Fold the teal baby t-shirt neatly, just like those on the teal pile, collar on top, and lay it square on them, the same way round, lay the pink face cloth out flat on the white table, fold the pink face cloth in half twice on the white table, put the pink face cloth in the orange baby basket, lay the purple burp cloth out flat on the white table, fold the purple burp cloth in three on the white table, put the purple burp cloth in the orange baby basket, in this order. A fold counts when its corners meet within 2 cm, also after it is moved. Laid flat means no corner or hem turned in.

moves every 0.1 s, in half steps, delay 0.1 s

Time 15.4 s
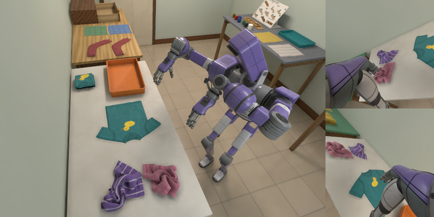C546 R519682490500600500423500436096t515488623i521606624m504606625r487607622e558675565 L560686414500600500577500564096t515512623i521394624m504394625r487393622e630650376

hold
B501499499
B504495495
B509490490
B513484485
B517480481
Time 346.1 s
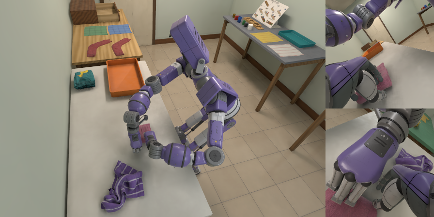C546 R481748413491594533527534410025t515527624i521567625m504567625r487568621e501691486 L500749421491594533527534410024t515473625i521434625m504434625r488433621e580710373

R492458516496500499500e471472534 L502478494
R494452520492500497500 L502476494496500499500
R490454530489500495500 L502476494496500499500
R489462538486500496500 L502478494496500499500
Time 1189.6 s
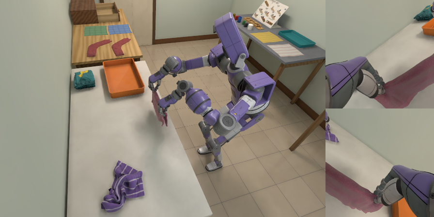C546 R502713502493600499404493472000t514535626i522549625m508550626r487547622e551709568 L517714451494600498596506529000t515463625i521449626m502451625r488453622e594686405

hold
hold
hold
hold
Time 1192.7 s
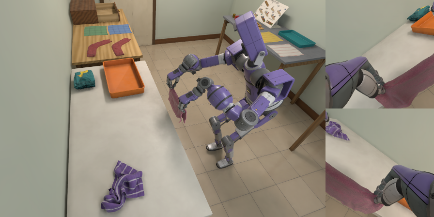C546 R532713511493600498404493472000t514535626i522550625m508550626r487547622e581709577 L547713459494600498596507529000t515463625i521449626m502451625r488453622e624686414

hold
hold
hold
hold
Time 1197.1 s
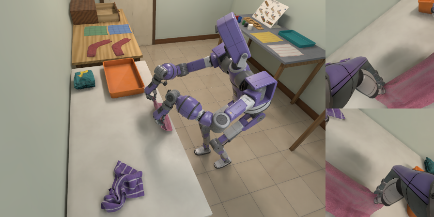C546 R497735500523597507407524472000t514534626i522549625m508550625r487547622e550711560 L512735449523597507593476528000t515464625i521449626m502451625r488453622e588693414

B527500500
hold
hold
hold
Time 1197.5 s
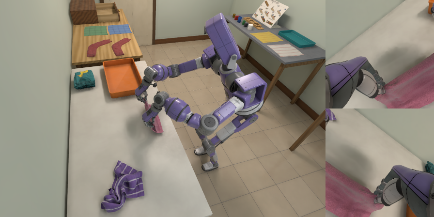C546 R484735497524597507407525472000t514534626i522549625m508550625r487547622e538711556 L499735446523597507593475528000t515464625i521449626m502451625r488453622e576693410

hold
hold
hold
hold
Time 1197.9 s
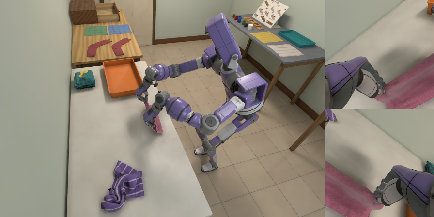C546 R486735497523597507407524472000t514534626i522549625m508550625r487547622e539711556 L501735446523597507593476528000t515464625i521449626m502451625r488453622e576693410

hold
R498502499501500498500 L498502499501500498500
R494506498501500496500 L494506498501500496500
R492510497503500492500 L492510497503500492500
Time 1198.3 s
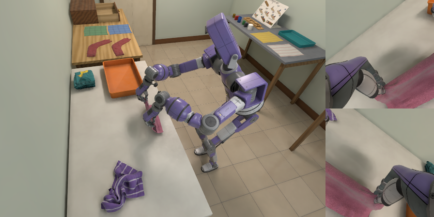C546 R485735497524597507407525473000t514534626i522549625m508550625r487547622e538711556 L500735446523597507593475528000t515464625i521449626m502451625r488453622e576693410

R489512498504500491500 L489512498502500489500
R487514494503500488500 L486516496503500488500
R484518495503500488500 L484518495503500488500
R484520495503500488500 L484518495503500488500
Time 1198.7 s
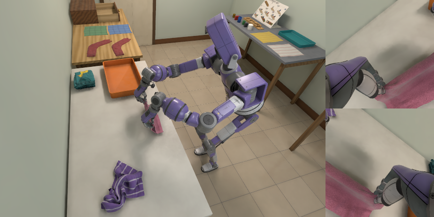C546 R483737497530595509409532473000t514534626i522549625m508550625r487547622e537709552 L499737445530595509591468527000t515464625i521449626m502452625r488453622e573693414

R484518495505500489500 L486518496503500488500
R486520496505500489500 L486518496503502488500
R486520496504500491500t506541480 L486518496503500488500
R486520496502500489500 L486518496504500491500
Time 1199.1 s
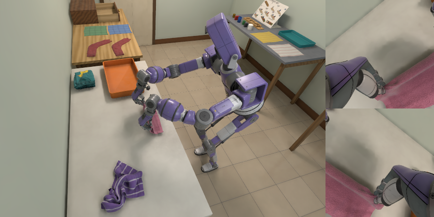C546 R481741496539591512412540474000t513534626i522549625m508550625r487547622e536705546 L496741444539591511588459526000t515464625i521450626m502452625r488453622e569692420

R485518497502500489500 L486520496504500491500
R486518496504500491500 L486520496502500489500
R488520497504500491500 L487520498502500489500
R488518497503500492500 L488518497503500492500
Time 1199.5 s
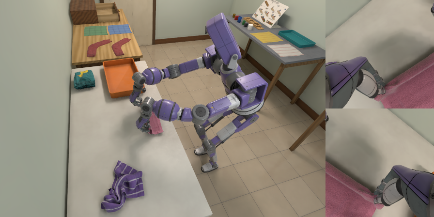C546 R478745495546588514416548475000t513534626i521549625m508549625r487547622e535701540 L493745444546588514584452525000t515464625i521450626m502452625r488453622e565691428

R491516496502500494500 L491516496502500494500
R492512497501500496500 L492512497501500496500
R496508499502500497500 L496508499
L497504501
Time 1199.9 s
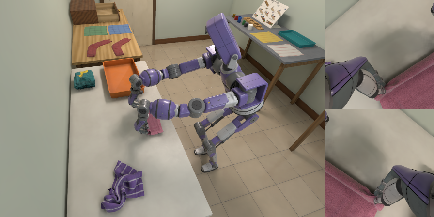C546 R476748494550585515418552476000t513534626i521549625m508549625r487547622e535696533 L491748443550585515582447524000t515464625i521450626m502452625r488453622e561689438

hold
R500502500
hold
hold
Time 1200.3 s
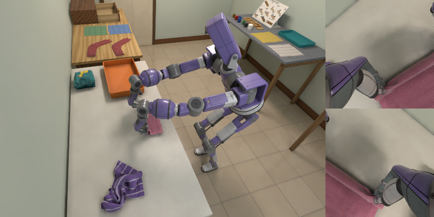C546 R476749494551585515419553476000t513534626i521549625m508549625r487547622e535695531 L491749443550585515582448524000t515464625i521450626m502452625r488453622e561689439

R500502500499500502500 L501502498
R500506500498500503500 L501504498499500502500
R500508500498500503500 L501506498
R500506500498500503500 L502506501499500502500
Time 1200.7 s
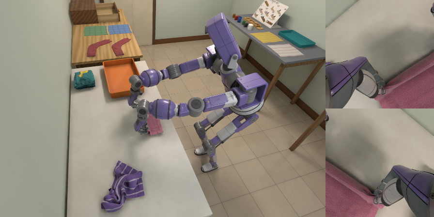C546 R476749494550586515418552476000t513534626i521549625m508549625r487547622e535697533 L491749443550585515582448524000t515464625i521450626m502452625r488453622e561690438

hold
hold
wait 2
Rt506540481m497491495 Lt505464483i497521490r500499500
Rt504530487i498488494m496496497r500505501 Lt503474489i498513494m502504497r499495500
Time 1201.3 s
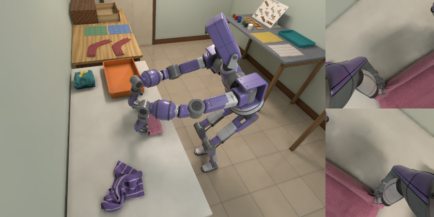C546 R476750494548586514417550475000t513534626i521549625m508549625r487547622e535698534 L491750443549586514582449525000t515464625i521450626m502452625r488453622e562691436

Rt503509496i499505500m497507500r500510500 Lt501494497i499497499m502491500r500488500
Rt502494499i500515501m499511500r499518500 Lt500508499i500486500m501484500r500485500
Rt503491499i501516500m499516500r500513500 Lt501511499i501484499m501485500r500485500
Rt502488500i501515499m499513500r501509500 Lt501513500i501485499m501488500r500490500
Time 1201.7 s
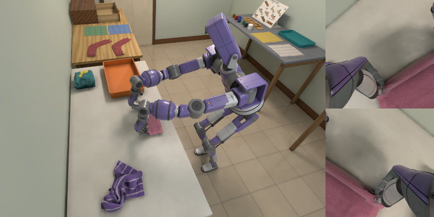C546 R476750494548586514417550475004t514537624i520556626m505556625r487557622e535698534 L491750443549586514582449525004t514463624i520444626m503444625r487443622e562691436

Rt500494500i500506499m499507500r501505500 Lt500506501i500494500m501495501
Rt500499500i500501500 Lt500501501i500500501
Ri500498500m500499500
Li500502500
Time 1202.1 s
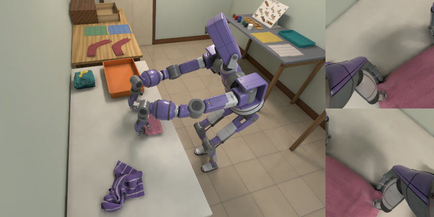C546 R476750494548586514417550475027t515526624i521568625m504568625r488567622e535698534 L491750443549586514582449525027t515475624i521432625m504433626r487433622e562691437

hold
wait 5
R502502501
hold
hold
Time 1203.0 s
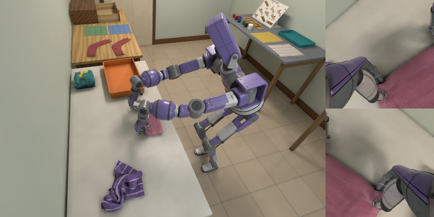C546 R476750494548586514417550475025t515527624i521567625m504567625r488568622e535698534 L491750443549586514582449525025t515474625i521434625m504433626r487433622e562691437

hold
hold
R497500501499500502500 L497500498499500504500
R494498498499500504500 L494500498498500506500
R492498497497500508500 L491500496497500508500
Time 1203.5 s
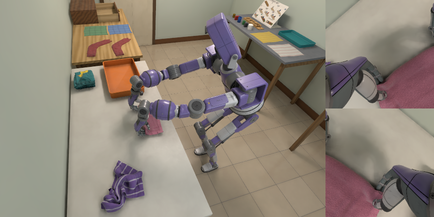C546 R476750494548587514417550475025t515527624i521567625m504567625r488568622e535699535 L491750443548586514583450525025t515474625i521434625m504433626r487433622e562691436

R489496495498500511500 L489498498499500509500
R485496497497500512500 L486498496497500512500
R484494495497500512500 L484496495497500515500
R484494495496500514500 L482496495496500514500
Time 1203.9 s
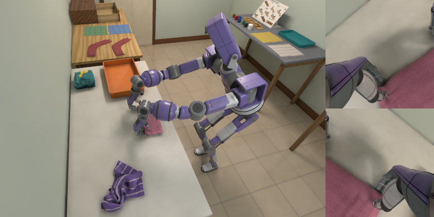C546 R473750494542590512414544474025t515527624i521567625m504567625r488568622e535700536 L488750442542590513586456525025t515474625i521434625m504433626r487433622e563692433

R482494495495500516500 L482496495495500516500
R482494495495500516500 L483494496495500516500
R483494496496500514500 L486492496496500517500
R491490496496500514500 L491490496497500512500
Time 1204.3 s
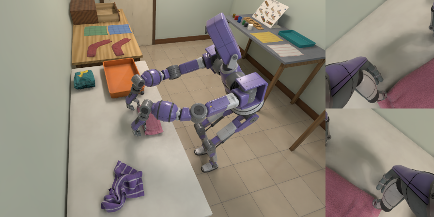C546 R469749493532594509410534473025t515527624i521567625m504567625r488568622e536702539 L484749441532594509590467527025t515474625i521434625m504433626r487433622e565693430

R496488499497500512500 L494488498497500512500
R499486502498500511500 L498486499498500511500
R500484500496500509500 L498484499498500511500
R501482498496500509500 L500482500497500508500e508492481
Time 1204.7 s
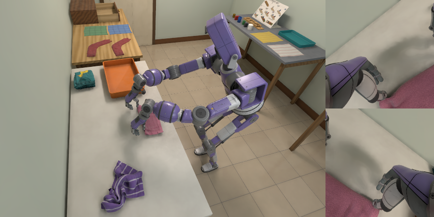C546 R468746492524597507407525472025t515527624i521567625m504567625r488568622e536705542 L483746441524597507593475527025t515474625i521434625m504433626r487433622e567694425

R500480500497500508500 L500480500497500508500e508490481
R500480500498500506500 L500478500497500508500
R498480499499500504500 L500480500
R500484500 L500484500501500503500
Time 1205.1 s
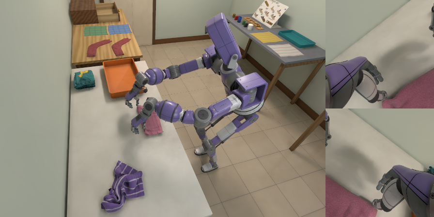C546 R467742492518598505406519472025t515527624i521567625m504567625r488568622e536706546 L482742440518598505594482528025t515474625i521434625m504433626r487433622e569692421

R500488500499500502500 L500488500501500503500
hold
hold
R500500500
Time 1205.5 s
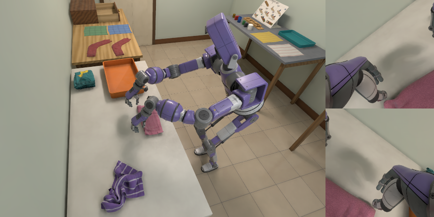C546 R467740492516599505405517472025t515527624i521567625m504567625r488568622e536706546 L482740440516599505595484528025t515474625i521434625m504433626r487433622e569692420

hold
Rt500497500i500503500m500504500r500503500 Lt500502500i500497500m500498500r500497500
R503496502500496500500t500491500i500509500m500509500r500509500 L506496499499504502500t500507500i500492500m500493500r500492500
R506494506499490502500t500486500i500514500m500514500r500511500 L509492497498510503500t500513500i500487500m500487500r500489500
R511490512499484504500t500486500i500514500m500513500r500512500 L516488494498516506500t500515500i500485500m500486500r500488500
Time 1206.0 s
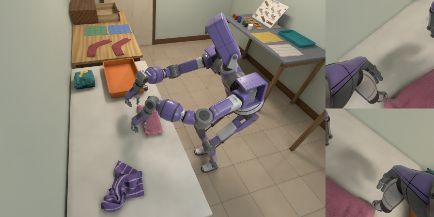C546 R468739492516599505406517470036t515521624i521573625m504573625r488573622e536706546 L483739440515599504595484526034t515478625i521429626m504429626r487428622e570692420

R513486516499480504500r500509500 L520486494498520506500i500490500r500490500
R517482518498476503500 L525484495499526509500r500493500
R519480519498472503500e502500542 L528480494498530511500
R519482519497468505500 L530480491501530510500
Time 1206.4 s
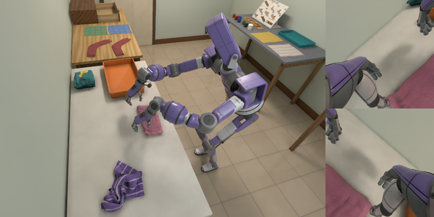C546 R471736495512599506411514456058t515510624i521584625m504583625r488584622e537707553 L487736439510600501599490510058t515490625i521416626m504417626r487416622e574693412

R519482519497468505500 L527484491502530508500
R519488519496470502500 L527488491502530508500
R520490518495470504500 L526490493500530507500
R520494518495470504500 L527494491501532506500
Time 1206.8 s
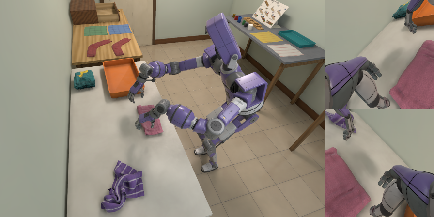C546 R474733499507600506423509437059t515510624i521584625m504584625r488584622e538708561 L493733437503600500599497488059t515490625i521416626m504417626r487415622e582694404

R518496516495470504500 L526498493501532506500e529498474
R517500518496468502500 L525500490502532504500
R518502516496466502500 L525500490502532504500
R516500515495468504500 L525502490503532502500
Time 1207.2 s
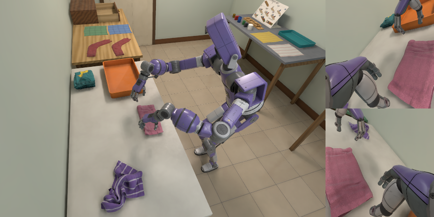C546 R478732503503600504440505420059t515510624i521584625m504584625r488584622e540709567 L498732436499600500594501466059t515490625i521416626m504417626r487415622e588694398

R518502516495468504500 L525502490502532504500
R518502516494466501500 L525504490503534502500
R516502515494466501500 L524504492502534501500
R516502515494468501500 L522506493502532501500
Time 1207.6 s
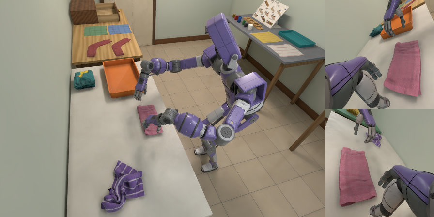C546 R482733506500600500460500408059t515510624i521584625m504584625r488584622e542710572 L503733434497600502583504444059t515490625i521416626m504417626r487415622e593695395

R517502514494470501500 L520506494502532501500
R516502513492470502500 L520506494503530502500
R514504511492470502500 L519506496503528502500
R515506510490472501500 L517508499505528503500
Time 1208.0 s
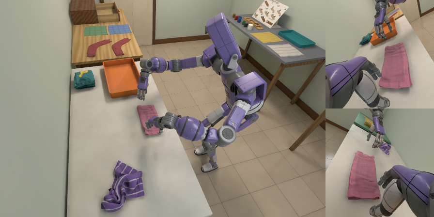C546 R485733509499600495482495402059t515510624i521584625m504584625r488584622e543711575 L508734433496600505568506427059t515490625i521416626m504417626r487415622e595696395

R516504508490474501500 L513508502507526504500
R515508507488476500500 L513510502510526507500
R514512504484476499500 L512514503513524509500
R514516500479478499500 L511520505517522511500
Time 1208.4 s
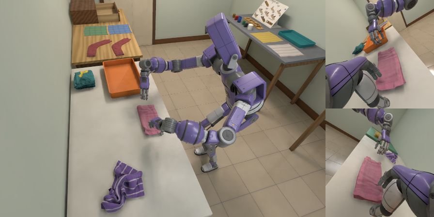C546 R488734510500599487501487401059t515510624i521584625m504584625r488584622e544712576 L511736433493599512553513416059t515490625i521416626m504417626r487415622e596699395

R514520500479480499500 L510524507521520511500
R514520500481482497500 L507524507522518510500e505524508
R513520499481484497500 L504522505521514509500
R508516498485488497500 L502518504516512508500
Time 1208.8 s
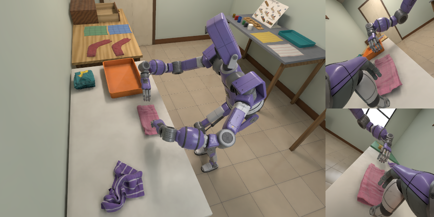C546 R491738509504596473515472405059t515510624i521584625m504584625r488584622e546716575 L512740435488596527539530413059t515490625i521416626m504417626r487415622e597704396

R504510498489492498500 L502512504513508506500
R503504499 L501506503
hold
R500500500
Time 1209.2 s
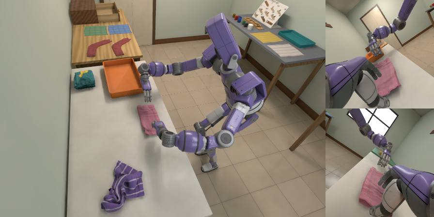C546 R492740509507594467519466408059t515510624i521584625m504584625r488584622e547718574 L512742436486593535534537414059t515490625i521416626m504417626r487415622e597708398

hold
Rt500499500i500501500m500502500r500502500
R501498496 L501500498
R500498488503500499500 L502500497
R501496477506498502500t500499500 L503500495
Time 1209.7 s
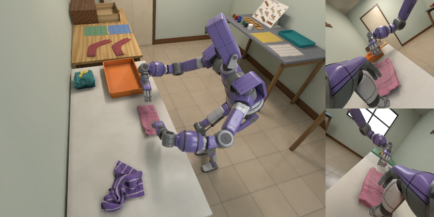C546 R492740508507594467519466408061t515509624i521585625m504585625r487586622e546718574 L512742436486593535534537414059t515490625i521416626m504417626r487415622e597708398

R501496469508496503500 L504498493
R501496462511496502500 L506498494502498501500
R500496460511498502500 L507498493
R501496458511496502500 L508500491
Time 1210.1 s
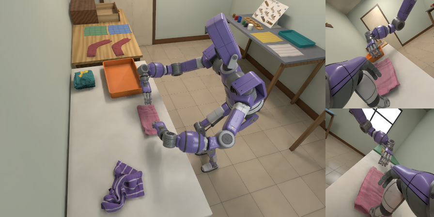C546 R492739502506596473521472406061t515509624i521585625m504585625r487586622e544716570 L514742435486593535535538414059t515490625i521416626m504417626r487415622e598708397

R501498458511496502500 L509498489503498499500
R500498460511498502500 L509498489
R500498460509498504500 L509498489502498501500
R503498459509498504500 L510498492502498501500
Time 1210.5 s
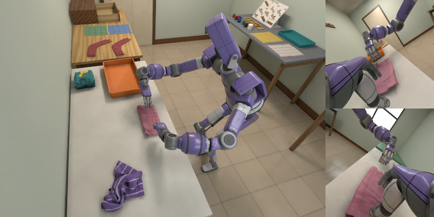C546 R493739494505598481523480405061t515509624i521585625m504585625r487586622e541714563 L515742433485592536536539415059t515490625i521416626m504417626r487415622e600708396

R503498459509496504500 L511498490502496501500
R505500460511498502500 L512498489
R503500462511498502500 L512498489502498501500
R503502459509498504500 L512496489503498499500
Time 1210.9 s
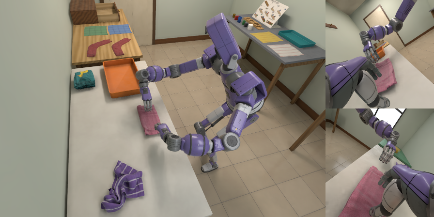C546 R493739485504599488526488404061t515509624i521585625m504585625r487586622e539712556 L518741431484592537537540416059t515490625i521416626m504417626r487415622e604708394

R504504457509498504500 L513496487503496499500
R506510454511498502500 L516496487503496502500
R506512454511498502500 L519496486503496502500
R505518460509498504500 L518496488503496502500
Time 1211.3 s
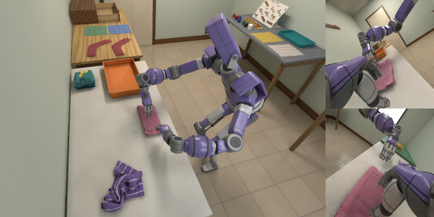C546 R494740477502600495527495404061t515509624i521585625m504585625r487586622e537709548 L521741428482591538539542418059t515490625i521416626m504417626r487415622e607708392

R502520471507498504500 L515496488
R503526485503500502500e500500488 L513498492
R501530496e503504499 L510498495
R499532502 L508500495
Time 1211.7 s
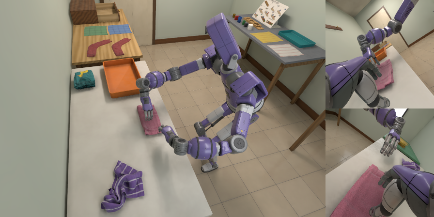C546 R495745472500600500528500404061t515509624i521585625m504585625r487586622e537708542 L524740426481590539540543419059t515490625i521416626m504417626r487415622e612708391

R500532500 L505502496
R501526498 L504502498
R500520500 L503500499
hold
